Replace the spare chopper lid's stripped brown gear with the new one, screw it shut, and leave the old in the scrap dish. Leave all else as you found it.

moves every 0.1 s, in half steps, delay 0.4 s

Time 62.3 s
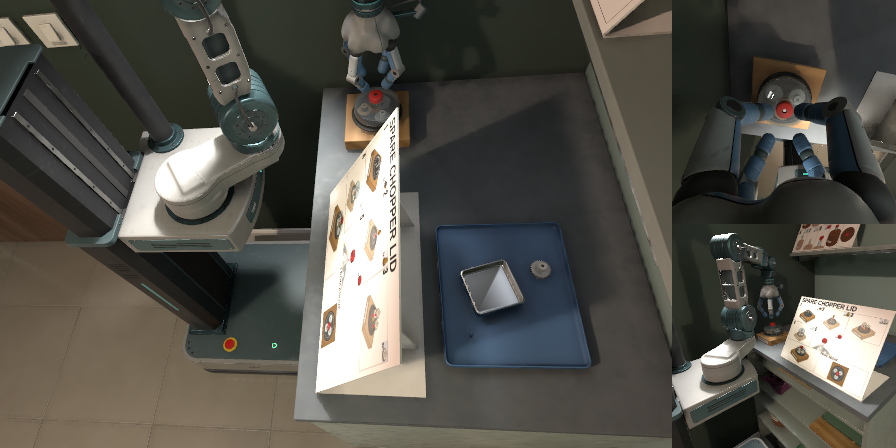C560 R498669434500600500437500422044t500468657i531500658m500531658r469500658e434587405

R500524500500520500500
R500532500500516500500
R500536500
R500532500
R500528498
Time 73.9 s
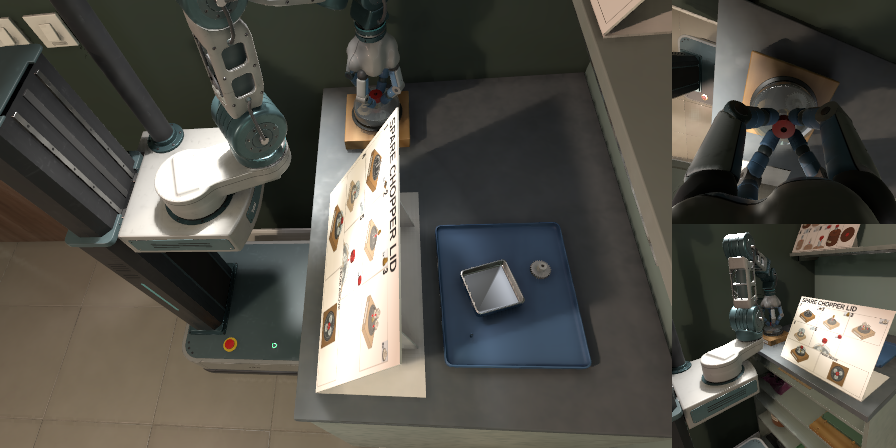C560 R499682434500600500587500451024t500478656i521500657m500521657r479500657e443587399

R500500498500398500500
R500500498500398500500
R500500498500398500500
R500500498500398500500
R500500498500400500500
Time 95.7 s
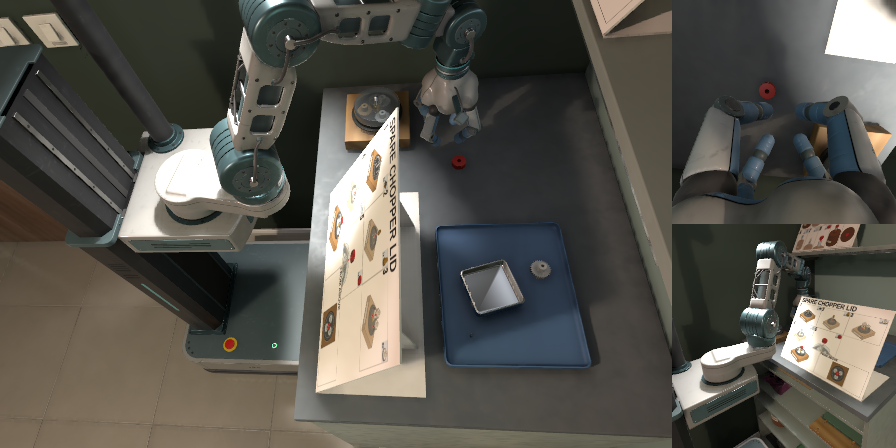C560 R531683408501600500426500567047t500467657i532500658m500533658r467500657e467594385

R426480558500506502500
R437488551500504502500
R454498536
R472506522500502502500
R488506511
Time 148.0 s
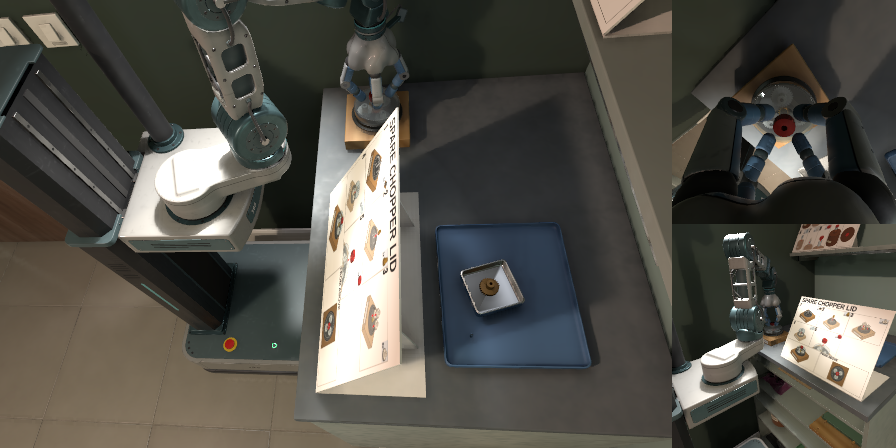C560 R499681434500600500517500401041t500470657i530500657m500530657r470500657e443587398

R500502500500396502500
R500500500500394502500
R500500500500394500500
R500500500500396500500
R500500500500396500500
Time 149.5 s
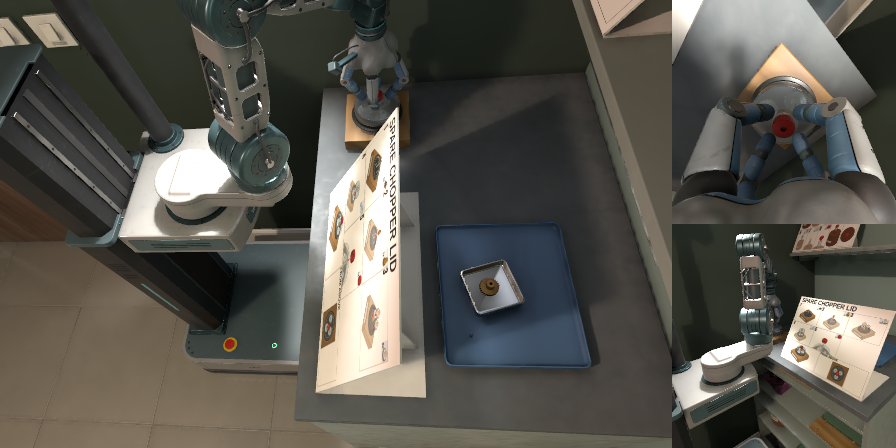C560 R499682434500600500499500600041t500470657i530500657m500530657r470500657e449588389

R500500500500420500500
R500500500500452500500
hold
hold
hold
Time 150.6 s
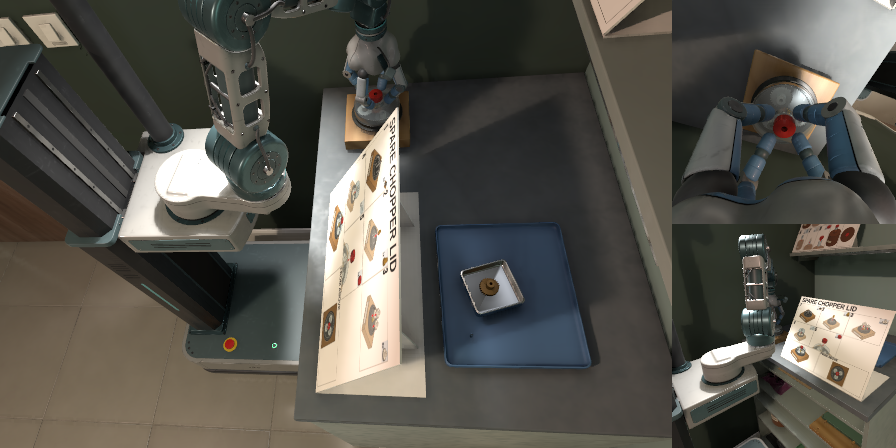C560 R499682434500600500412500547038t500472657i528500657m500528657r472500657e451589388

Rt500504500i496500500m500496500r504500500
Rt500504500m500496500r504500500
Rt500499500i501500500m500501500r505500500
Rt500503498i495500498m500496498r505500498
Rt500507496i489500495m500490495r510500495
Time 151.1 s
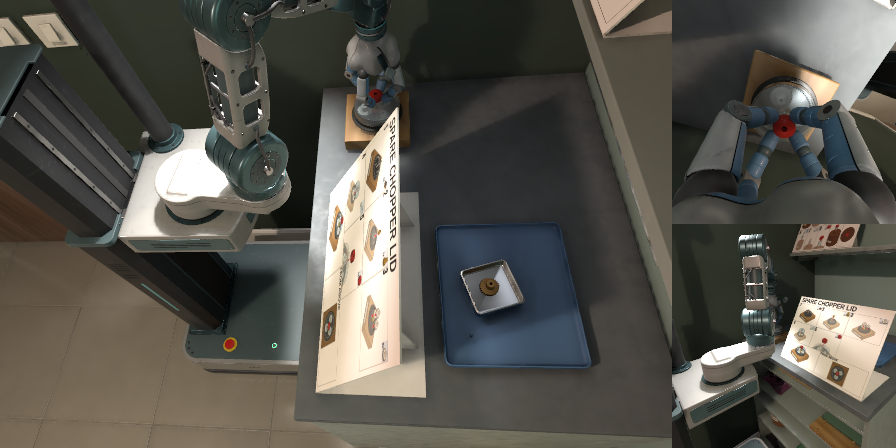C560 R499682434500600500412500547026t500478657i523500657m500523657r478500657e451589388

Rm500489495
R500500498500502500500
R500502500500508500500t500506498m500491496
R500502500500522500500
R500502500500542500500
R500502500500564500500t500507497i489500495m500489495r511500495
R498502500500586500500t500508497i487500494m500488495r512500494
R498502500500598500500t500509496i486500493m500486494r514500493
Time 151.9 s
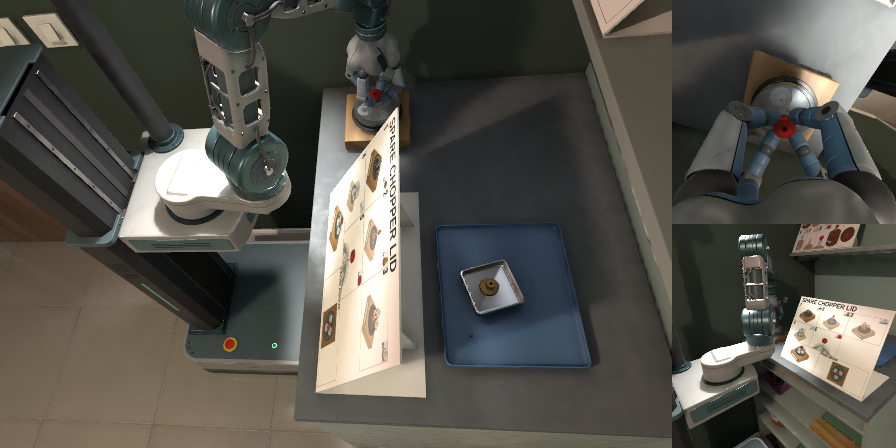C560 R499682434500600500413500549024t500479657i522500657m500521657r480500657e451589388

R498502500500602500500
R498502500500602500500
R500502500500602500500
R498502500500602500500e500500502
R498502500500602500500
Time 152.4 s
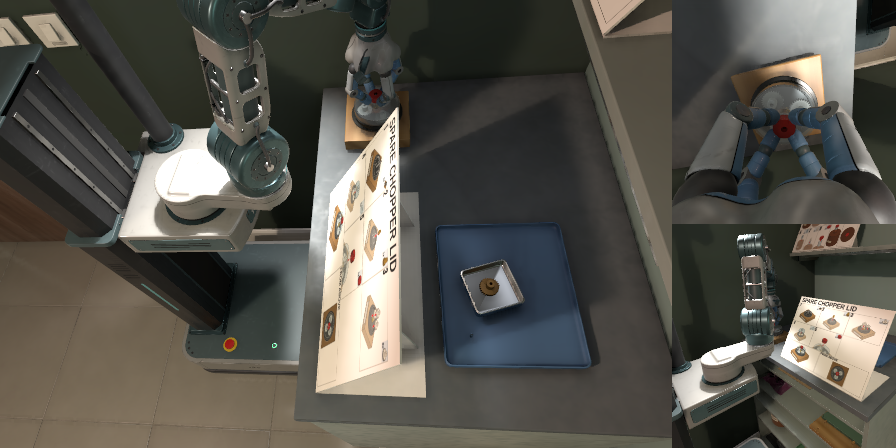C560 R499682434500600500460500592023t500479657i522500657m500521657r480500657e450589389

R500502500500602502500
R498502502500602502500
R498502502500602500500
R498502502500602500500
R500502502500602500500
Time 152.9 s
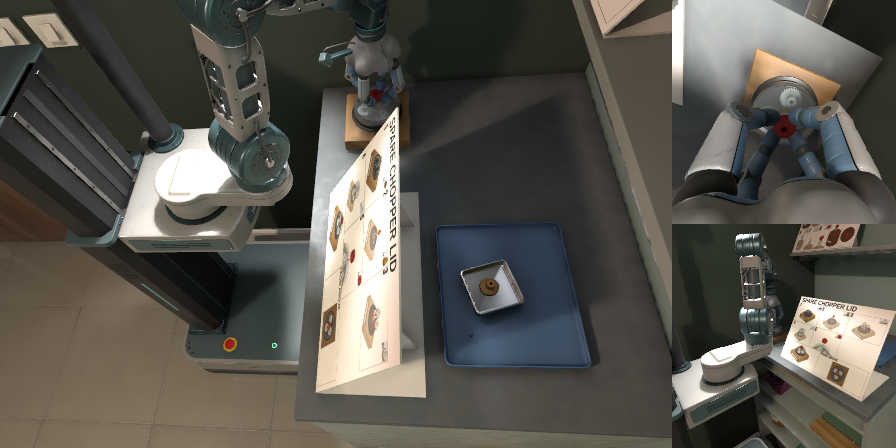C560 R499682434501600500553500585023t500479657i521500656m500521657r480500657e449588390

R500502502500602500500
R500502502500602500500
R500502502500602500500
R500502502500602500500
R500502502500602498500
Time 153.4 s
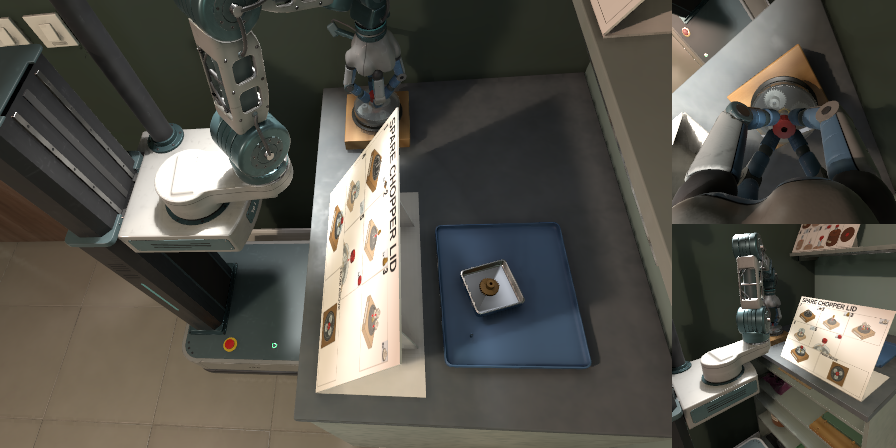C560 R499682434500600500600500505023t500479657i521500656m500521657r480500657e447588392

R500502502500602498500
R500502502500602500500
R500500502500602500500
R500500500500602500500
R500500500500596498500
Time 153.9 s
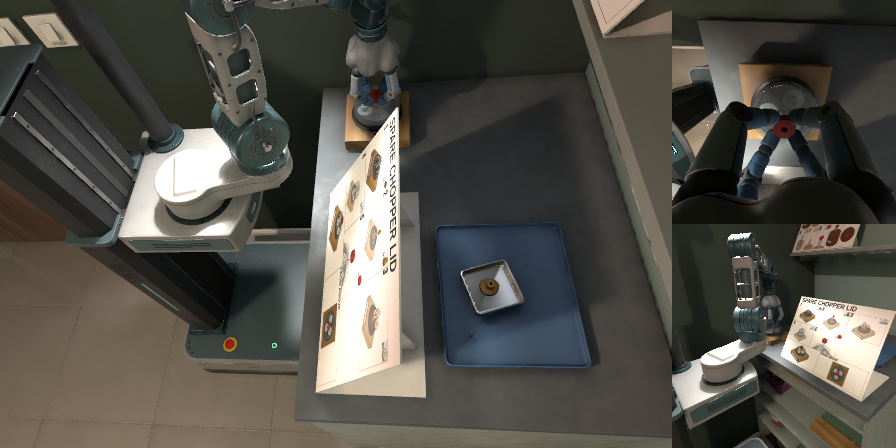C560 R499682434500600500561500421023t500479657i521500656m500521657r480500657e445587396

R500500500500584498500e493500507
R500500500500560500500
R500500500500528500500
hold
Rt500507497i489500495m501489495r512500494
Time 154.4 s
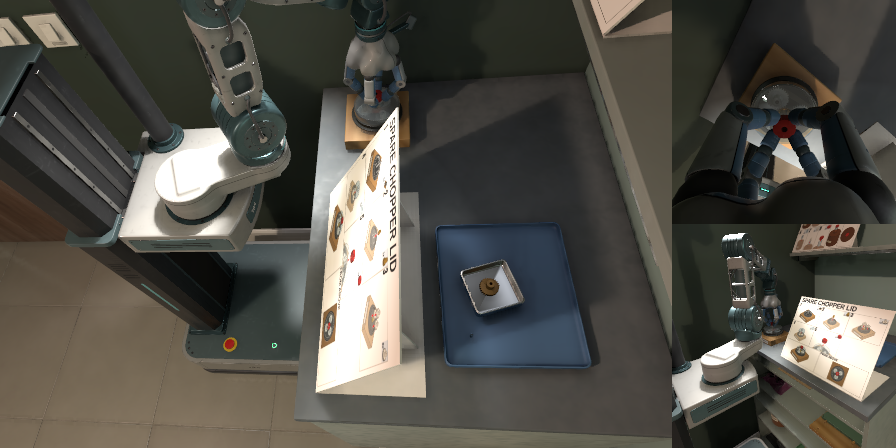C560 R499682434500600500472500404023t500479657i521500656m500521657r480500657e442587400

Rt500505498i491500496m501491496r509500495
R500498500500498500500t500503499i496500498m500495498r505500498
R500500500500496500500t500501500i499500500m500499500r501500500
R500500500500490500500t500498500i502500500m500502500r498500500
R500500500500484500500t500496500i504500500m500504500r496500500
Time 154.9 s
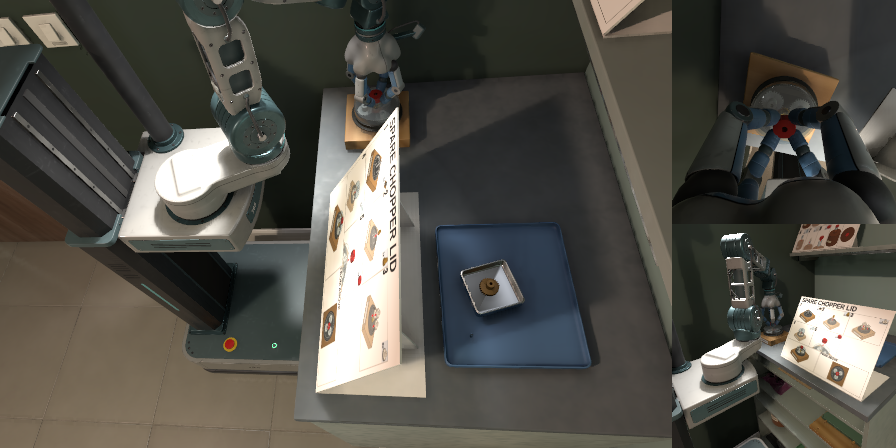C560 R499682434500600500447500415023t500479657i522500656m500521657r480500657e442587401

R502500500500462500500t500493500i507500500m500507500r492500500
R502500500500426500500t500493500i507500500m500507500r492500500
R500500500500402500500i504500500m500505500
R500500498500396500500
R500500500500394502500r499500500
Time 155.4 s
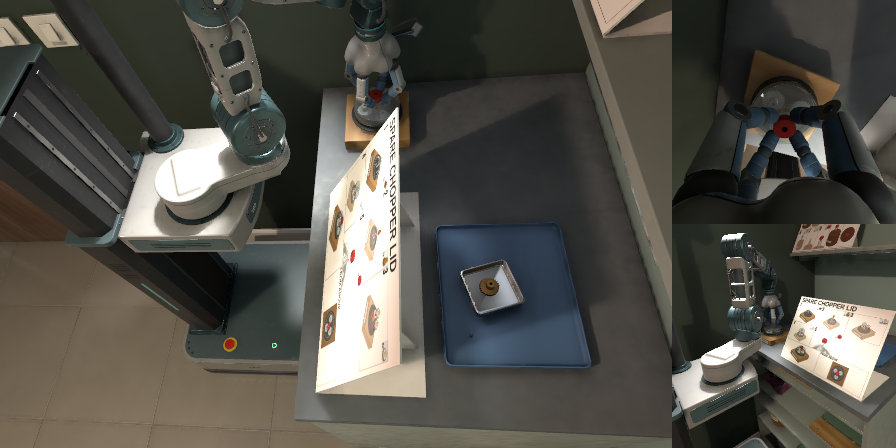C560 R499682434500600500456500410029t500476657i525500657m500524657r477500657e442587401

R500500500500394502500
R500500500502394500500
R500500500502396500500
R500500498500396500500
R500500500500394500500
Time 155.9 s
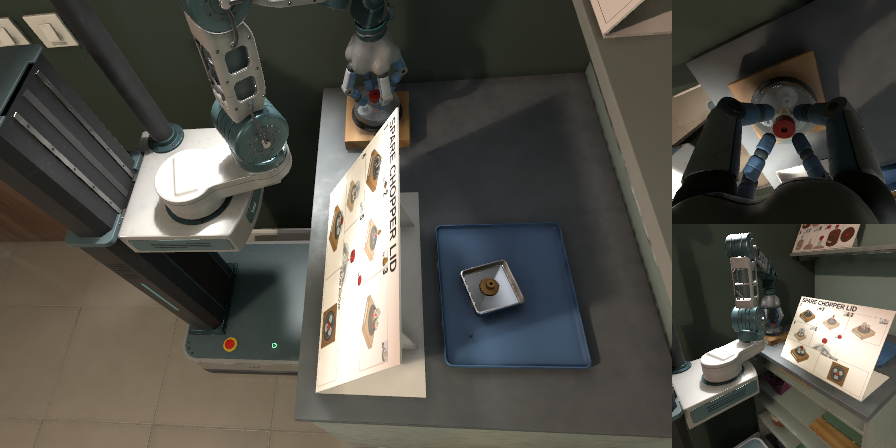C560 R499682434500600500545500411041t500470657i530500657m500530657r470500657e444587397

R500500500500394500500
R500500500500396500500
R500500500500396500500
R500500500500394500500
R500500500500394500500
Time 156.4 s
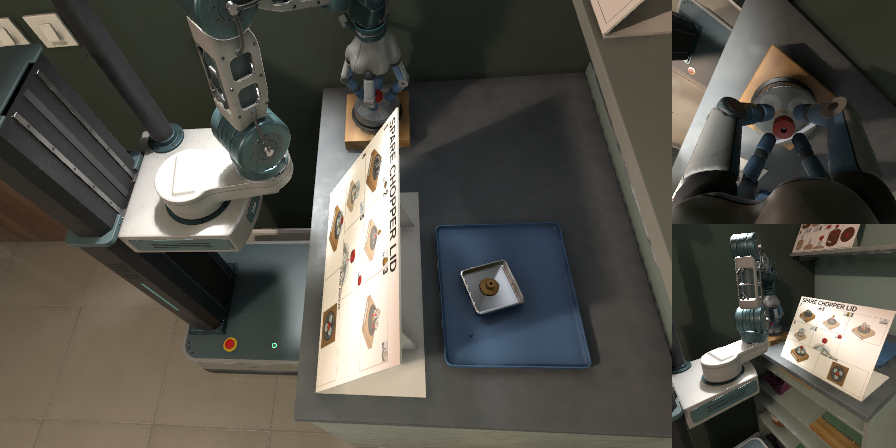C560 R499682434500600500599500490041t500470657i530500657m500530657r470500657e446588393

R500500500500394500500
R500500500500396500500
R500498500500396500500
R500500500500394500500
R500500500500394500500
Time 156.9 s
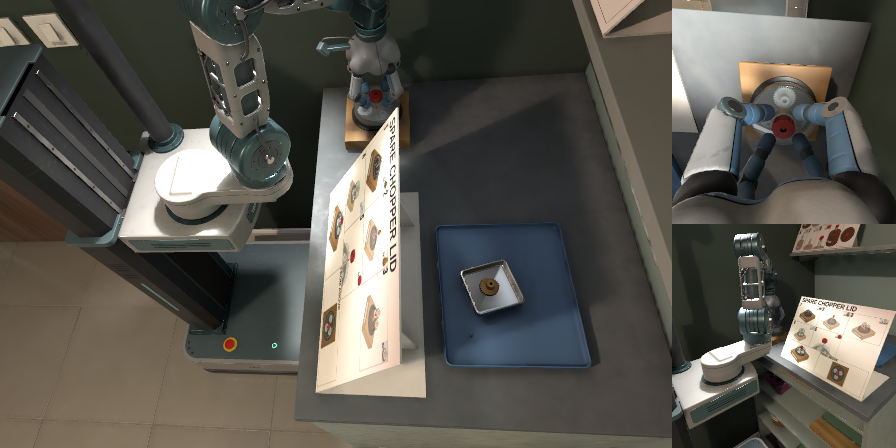C560 R499682434500600500563500578041t500470657i530500657m500530657r470500657e448588391

R500500500500394500500
R500500500500394500500
R500500500500402498500
R500500500500412498500
R500500498500436500500
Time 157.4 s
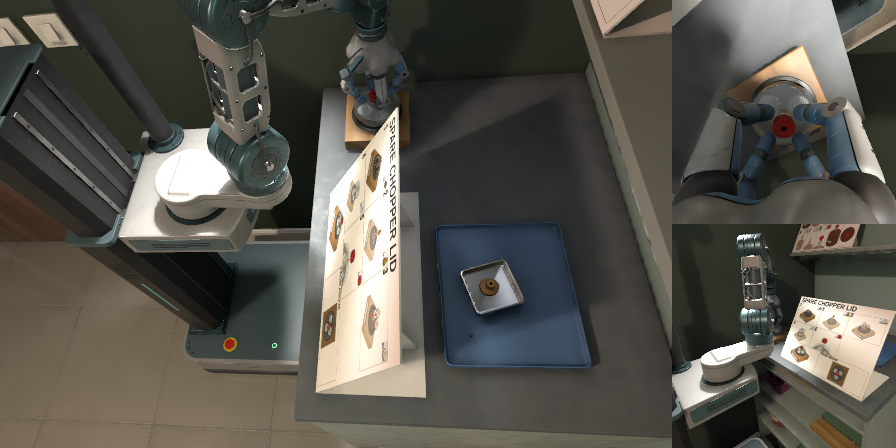C560 R499682434500600500479500598041t500470657i530500657m500530657r470500657e450589389

R500500500500470500500
hold
hold
hold
Rt500504500i496500500m500496500r504500500
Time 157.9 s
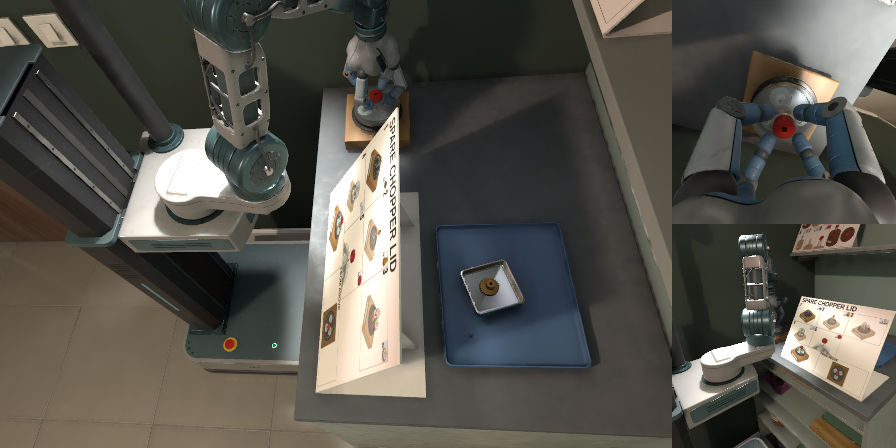C560 R499682434500600500412500547041t500470657i530500657m500530657r470500657e451589388

hold
Rm500496500r504500500
Rt500504500i496500500m500496500r504500500
Rt500504500m500496500r504500500
Rt500504500i496500500m500496500r504500500
Rt500504500i496500500m500496500r504500500
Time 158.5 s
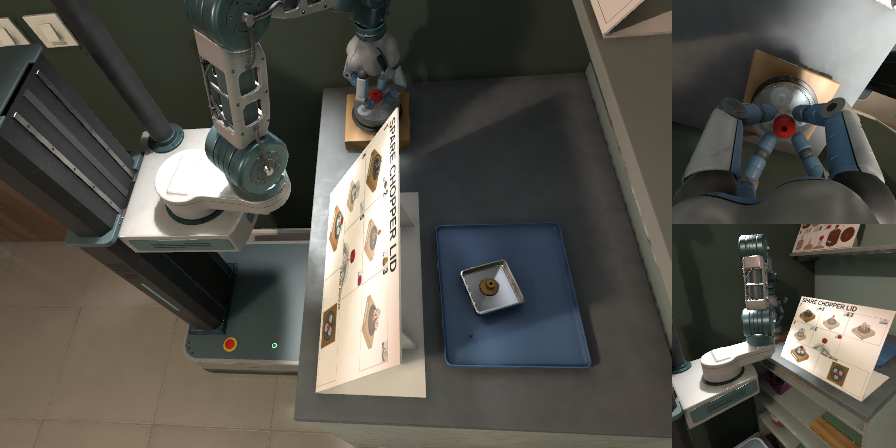C560 R499682434500600500412500547036t500473657i528500657m500528657r472500657e451589388

Rt500504500m500496500r504500500
Rt500499500i501500500m500501500r504500500
Rt500501499i498500499m500498499r502500499
Rt500505497i492500496m500492496r507500496
R500500498t500508497i488500495m500488495r510500495
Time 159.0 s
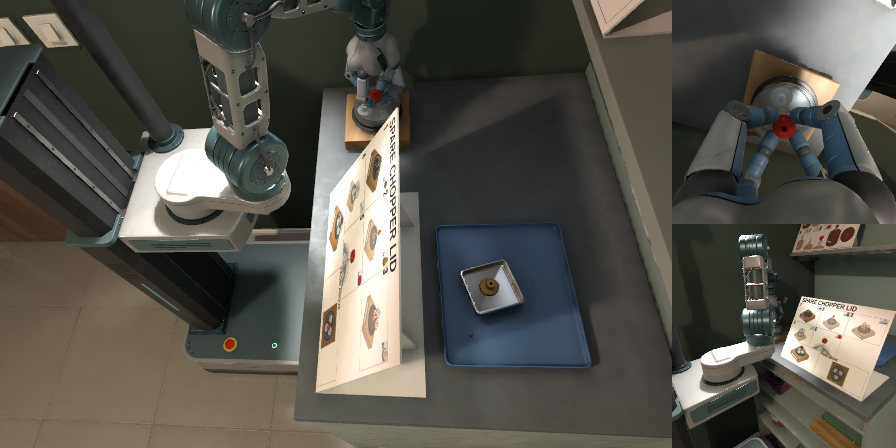C560 R499682434500600500412500547026t500478657i523500657m500523657r478500657e451589388

hold
R500500500500506500500i490500496m500490496
R500502500500514500500
R500502500500532500500
R500502500500552500500
R500502500500576500500t500507497i489500495m500489495r511500495
R500502500500592500500t500508496i487500494m500487494r512500494
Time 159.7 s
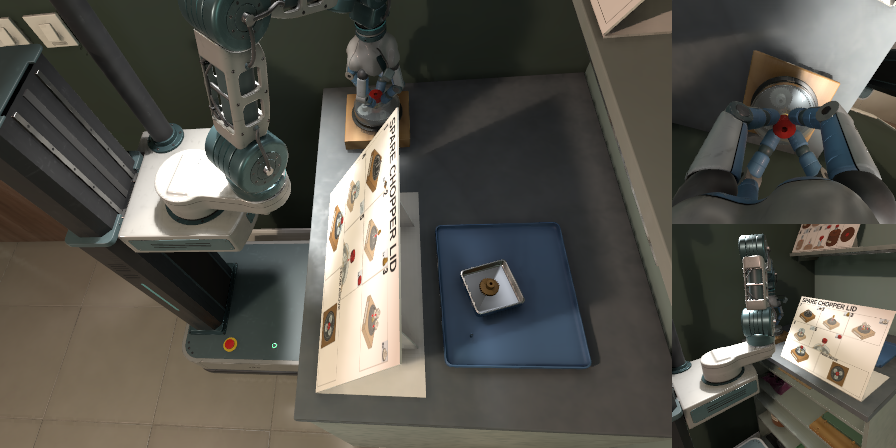C560 R499682434500600500413500550023t500479657i522500657m500521657r480500657e451589388

R500502500500600500500t500509496i486500494m500486494r514500494
R498502500500602500500m500486493
R498502500500602500500
R500502500500602502500r514500493
R498502500500602502500e500500502
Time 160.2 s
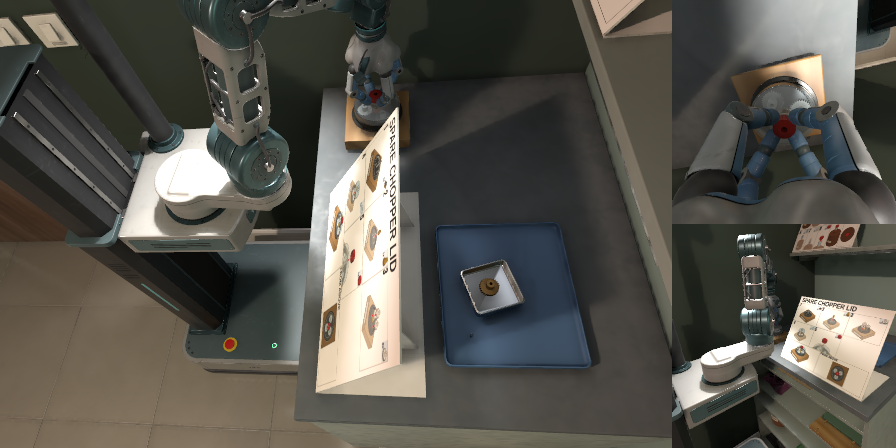C560 R499682434500600500460500592023t500479657i522500657m500521657r480500657e450589389

R498502500500602500500
R498502500500602500500
R498502500500602500500
R500502500500602500500
R498502502500602500500
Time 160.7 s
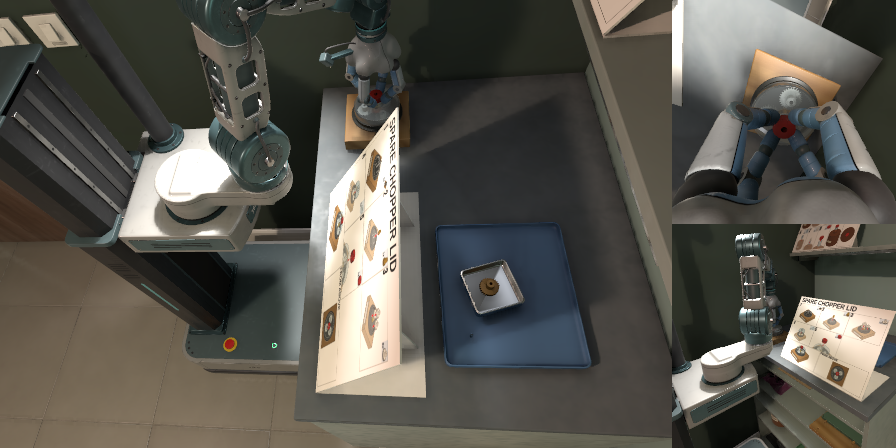C560 R499682434500600500553500585023t500479657i521500657m500521657r480500657e449588390

R498502502500602500500
R500502502500602500500
R500502502500602500500
R500502502500602500500
R500502502500602500500
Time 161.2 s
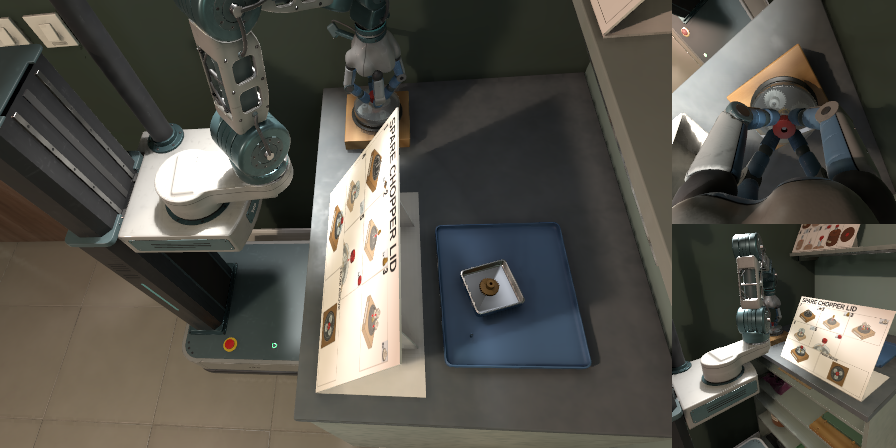C560 R499682434500600500600500505023t500479657i521500657m500521657r480500657e448588392

R500502502500602500500
R500500502500602500500
R500500502500602498500e492500510
R500500502500602498500
R500500500500598500500
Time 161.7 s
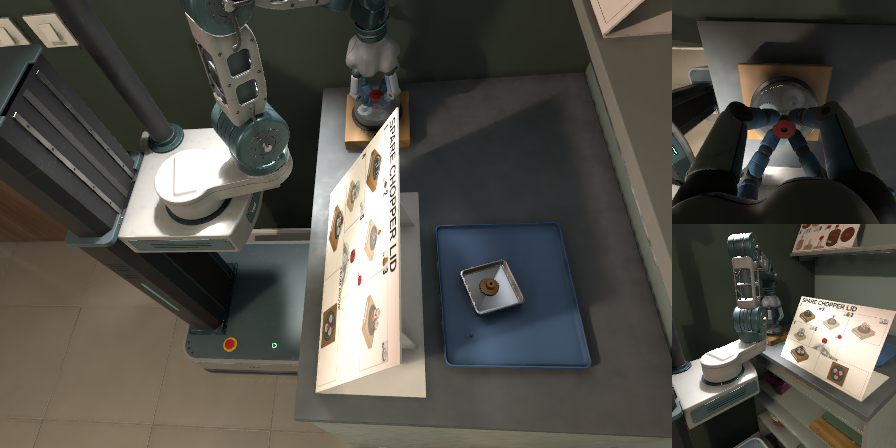C560 R499682434500600500561500421023t500479657i521500657m500521657r480500657e445588396

R500500500500590500500
R500498500500576500500
R500498500500544500500
hold
Rt500507497i488500495m501488495r511500495
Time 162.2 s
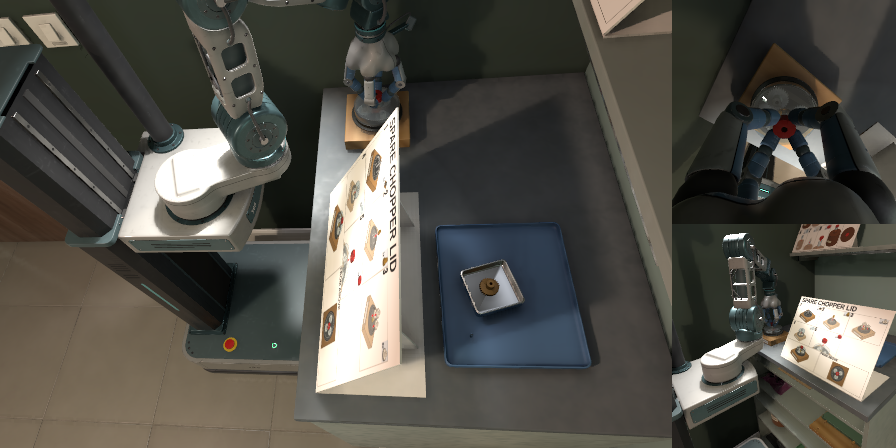C560 R499682434500600500472500404023t500479657i521500657m500521657r480500657e443587399

Rt500506498i490500496m501491496r509500496
R500498500500500500500m501491496
Rm501490496
R500500500500498500500t500503499i495500498m500495498r505500498
R500500500500496500500t500500499i500500499m500499500r501500500
R500500500500492500500t500498500i502500500m500502500r498500500
R500500500500484500500t500496500i504500500m500504500r496500500
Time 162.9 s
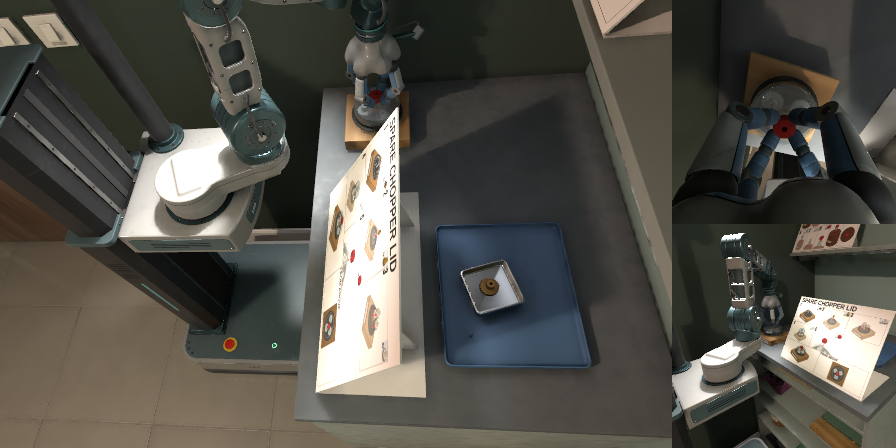C560 R499682434500600500447500415023t500479657i522500657m500521657r480500657e442587401

R502500500500460500500t500493500i507500500m500507500r492500500
R502500500500426500500t500493500i507500500m500507500r492500500
R500500500500402500500i504500500
R498500498500396500500
R500500498500396500500r499500500
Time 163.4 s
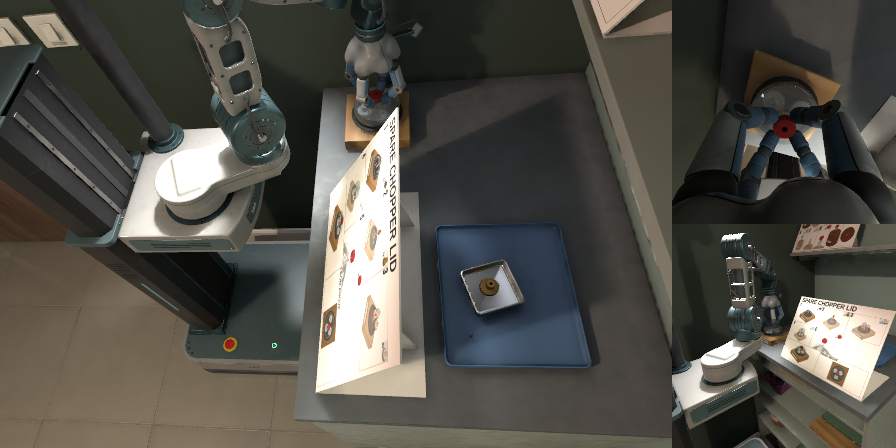C560 R499682434500600500456500410029t500476657i525500657m500524657r477500657e442587400

R500500500500394500500
R500500500500394500500
R500500500500394500500
R500500500500394500500
R500500500500396502500
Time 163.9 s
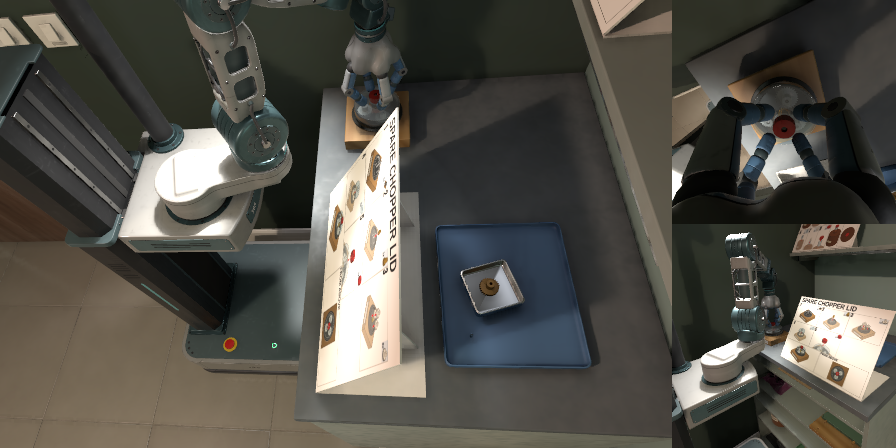C560 R499682434500600500545500411041t500470657i530500657m500530657r470500657e444587397

R500500500500396502500
R500500500500394500500
R500500500500394500500
R500500500500396500500
R500500500500396500500
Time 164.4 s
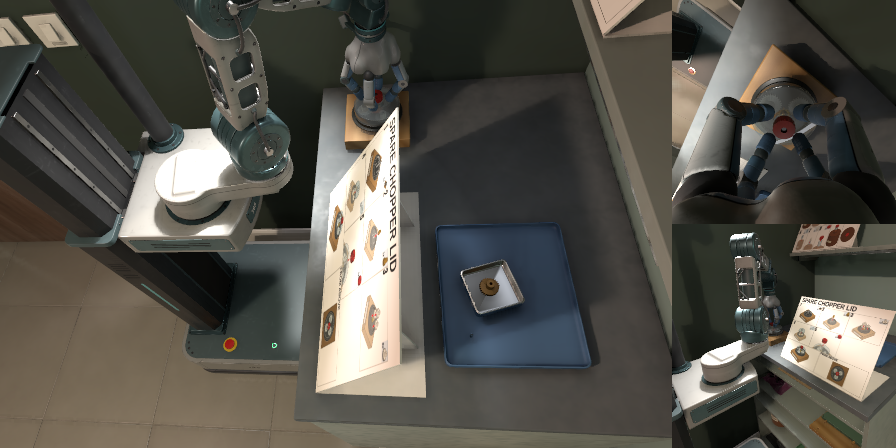C560 R499682434500600500599500489042t500470657i530500657m500530657r470500657e446588393

R500498500500394500500
R500500498500394500500
R500500500500394500500
R500500500500394500500
R500500500500396500500
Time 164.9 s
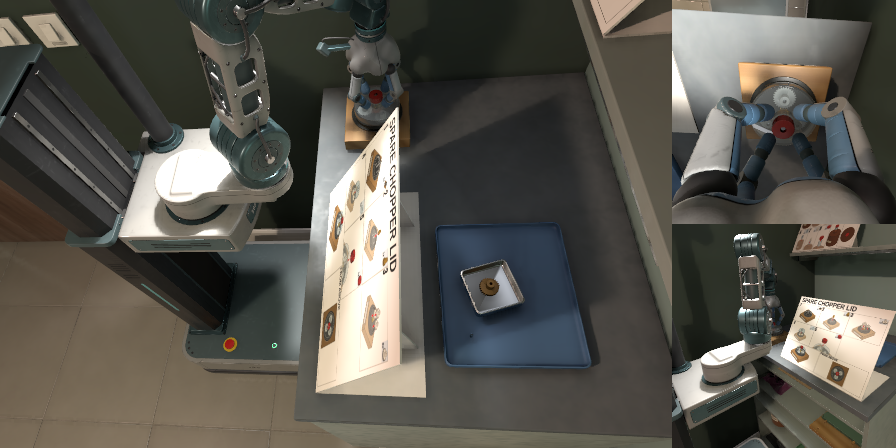C560 R499682434500600500571500571042t500470657i530500657m500530657r470500657e448588391

R500500500500396500500
R500500500500394500500
R500500500500394500500
R500498500500394500500
R500500500500402500500
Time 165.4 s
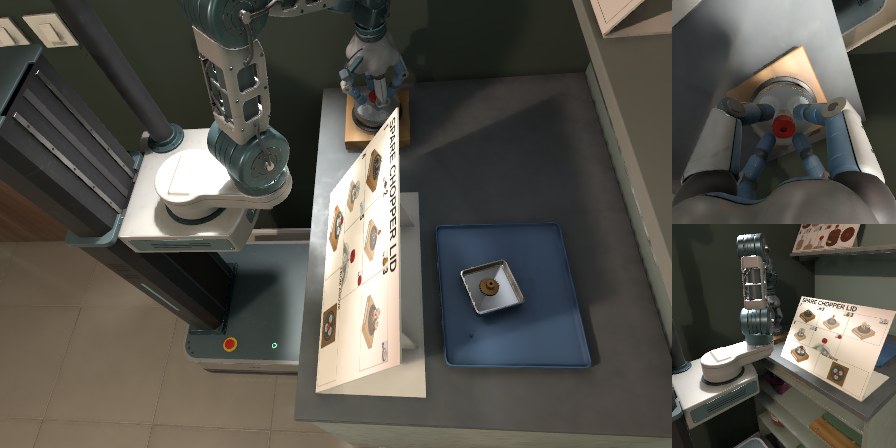C560 R499682434500600500470500595042t500470657i530500657m500530657r470500657e450589389

R500500500502412500500
R500500500502436500500
R500500498500470500500
R500500500
hold
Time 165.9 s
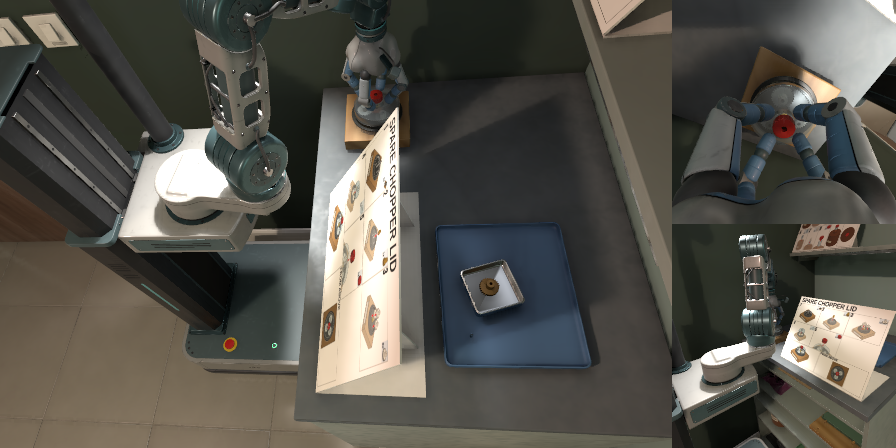C560 R499682434500600500404500529042t500470657i530500657m500530657r470500657e451589388

hold
Rt500504500i496500500m500495500r505500500
hold
Rt500504500i496500500m500495500
Rt500504500i496500500m500495500r505500500
Rt500504500i496500500m500495500r505500500
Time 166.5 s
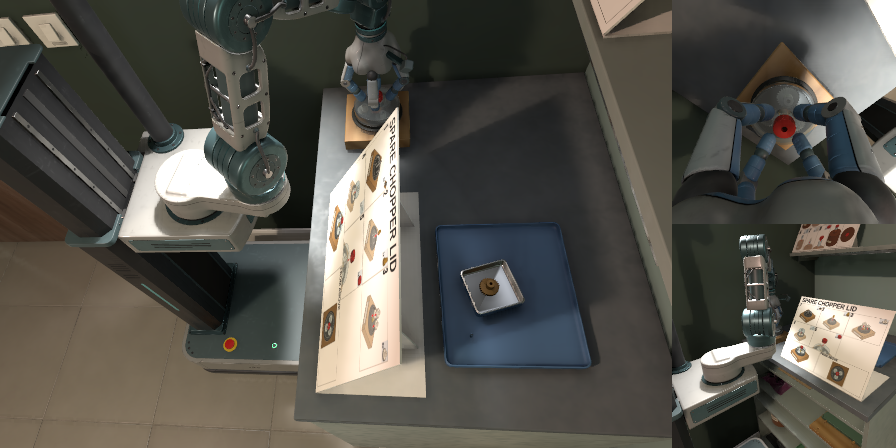C560 R499682434500600500400500509042t500470657i530500657m500530657r470500657e451589387

Rt500504500i496500500m500495500r505500500
Rt500504500i496500500m500499500r505500500
Rt500502499i496500498m500495498r504500498
Rt500505497i491500496m500489495r510500495
Rt500509495i485500492m500484492r515500492
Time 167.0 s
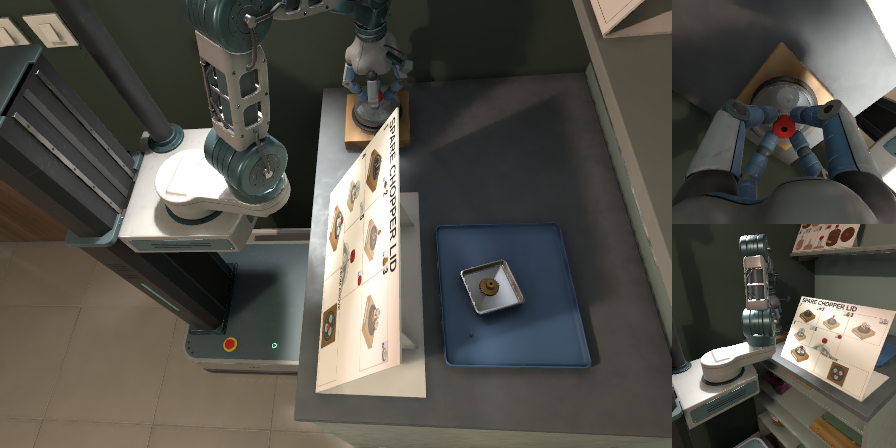C560 R499682434500600500400500509029t500476657i525500657m500524658r477500657e451589387

hold
R500502500500506500500i486500493
R500504500500514500500
R500504500500532500500
R500504500500552500500
R500504500500578500500
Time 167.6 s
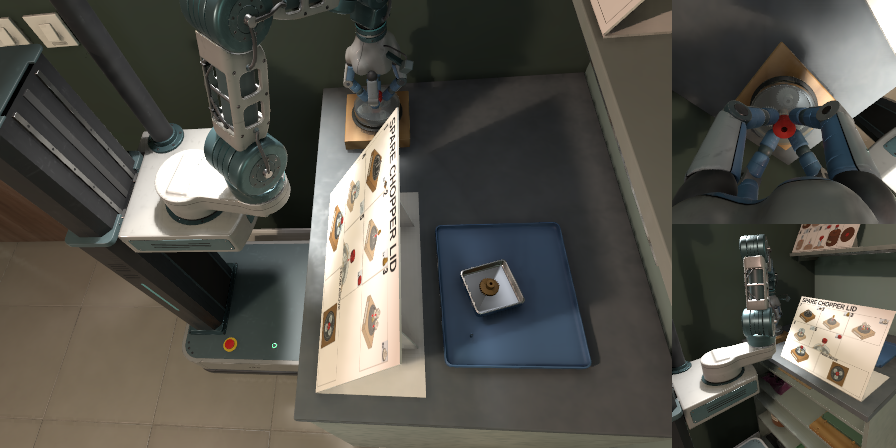C560 R499682434500600500400500509025t500478657i523500657m500522657r479500657e451589387

R500504500500598500500
R500504500500606500500
R500504500498608500500
R500504500498610500500
R500504498500610500500e500500500
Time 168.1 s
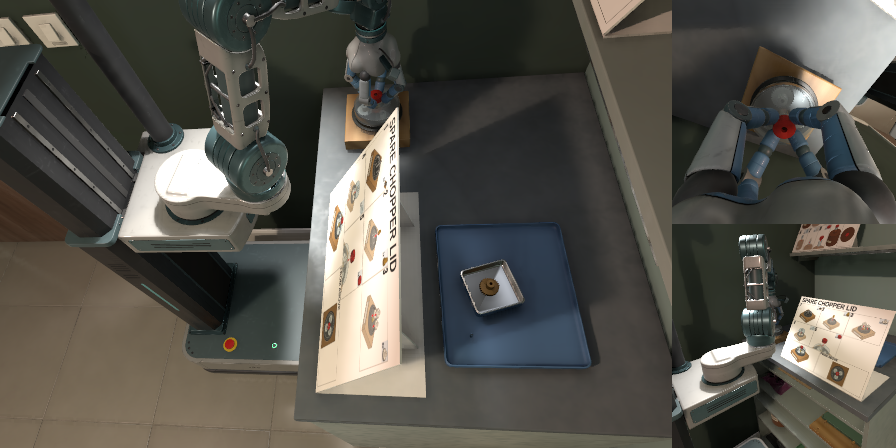C560 R499683434500600500412500547025t500478656i523500657m500521657r479500657e451589388

R498504498500608500500
R498504500500608502500
R498504500500610502500
R498504500500608500500
R498504500500608500500
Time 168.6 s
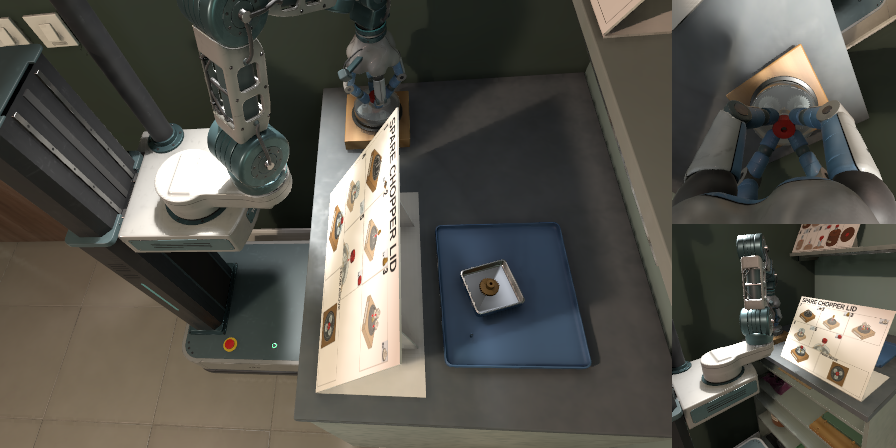C560 R499683434500600500483500598025t500478656i523500657m500521657r479500657e450589389

R498504500500608502500
R498504500500608502500
R498504502500610500500
R498504502500610500500
R498504502500608500500
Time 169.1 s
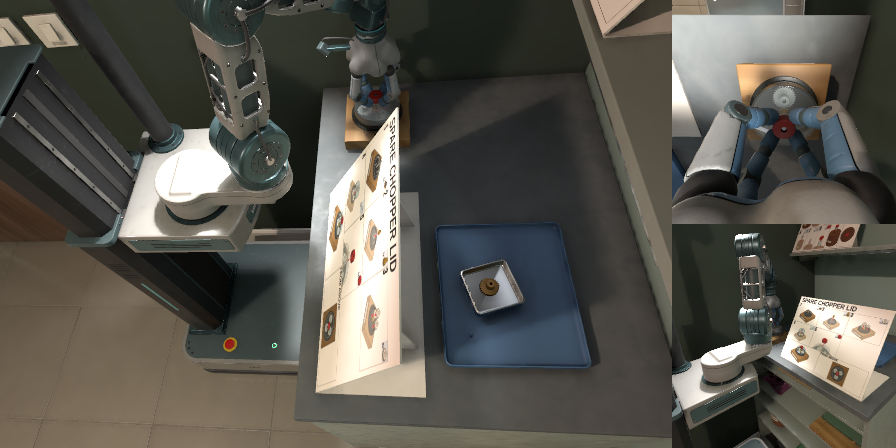C560 R499683434501600500581499559025t500478656i522500656m500521657r479500657e449588390

R500504502500608500500
R500504502500608500500
R500504502500608500500
R500504502500608500500
R500504502500598500500
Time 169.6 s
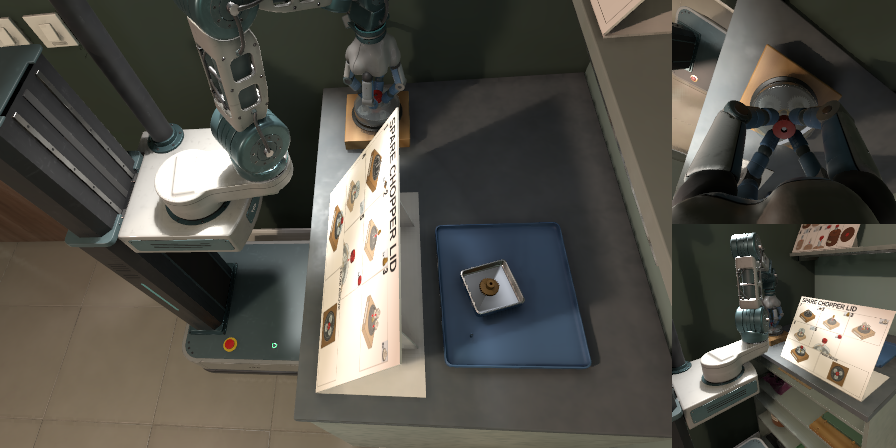C560 R499683434500600500596500472025t500478656i522500656m500521657r479500657e446588394

R500504502500584500500e497500507
R500504502500566500500
R500502500500546500500
R500502500500526500500
hold
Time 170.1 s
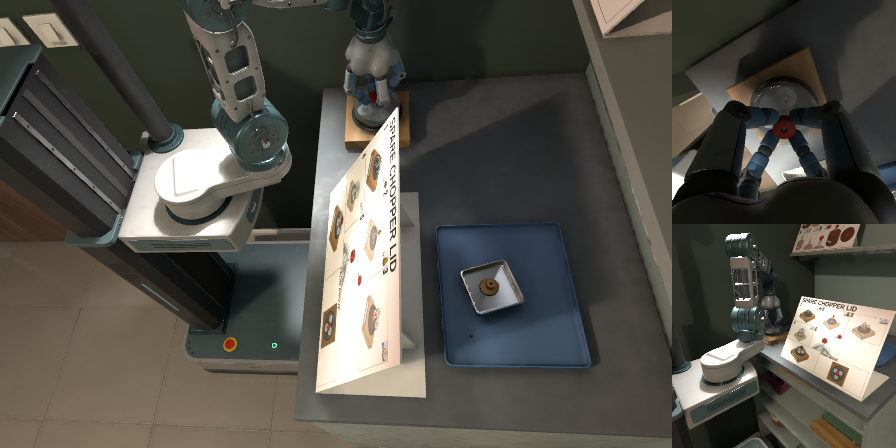C560 R499683434500600500521500402025t500478656i522500656m500521657r479500657e444587398

hold
Rt500505498i491500496m500490495r510500495
R500500500t500502500i497500499m500496499r503500499
Rt500499500i501500500m500501500r499500500
R500498502t500497500i503500500m500503500r497500500
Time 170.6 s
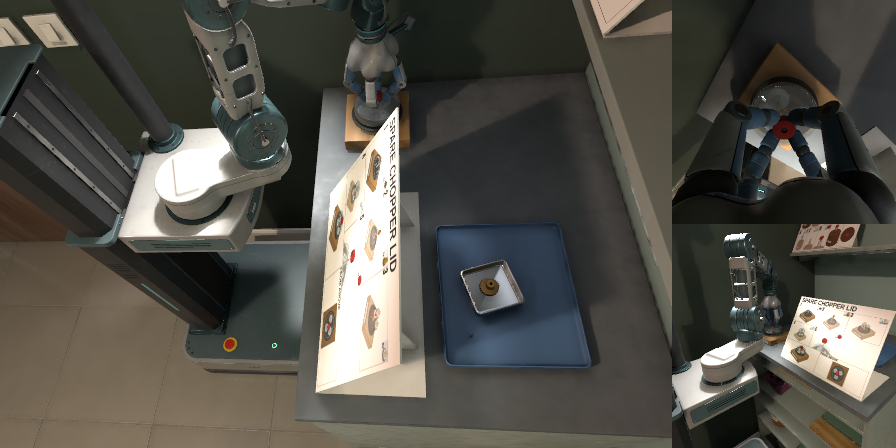C560 R499683434500600500485500401023t500479656i521500656m500521657r480500656e444587398

R500488500t500495500i505500500m500505500r495500500
R500474500t500481501i519500501m500519500r480500500
R500458498503500495500t500475501i529500501m500530500r470500500
R500446500506500491500t500469501i537500501m500537500r462500500
R498436498511500484500t500461500i540500500m500539500r461500500
R495430497516500478500t500458500i541500500m500538500r462500500
R493432495519500474500t500465500i528500501m500533500r467500500
